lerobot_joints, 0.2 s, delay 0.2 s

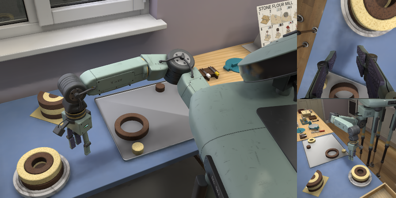R joints -14 110 -85 98 -70 91 -20, 438 463 109, 1 1 -100, 73 68 1, 47. Torso joints 568. Base. Camera -283 361 872, 77 -14 -62, -16 -99 2
{"j1.pos": -14.0, "j2.pos": 110.0, "j3.pos": -85.5, "j4.pos": 97.7, "j5.pos": -70.1, "j6.pos": 91.0, "j7.pos": -20.2, "grip.pos": 39, "t1.pos": 568.1, "forward.pos": 0.0, "left.pos": 0.0, "turn_left.pos": 0.0}

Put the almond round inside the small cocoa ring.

{"j1.pos": 4.2, "j2.pos": 109.2, "j3.pos": -80.6, "j4.pos": 114.6, "j5.pos": -68.7, "j6.pos": 89.9, "j7.pos": -20.7, "grip.pos": 46, "t1.pos": 568.0, "forward.pos": -0.1, "left.pos": 0.0, "turn_left.pos": 0.0}
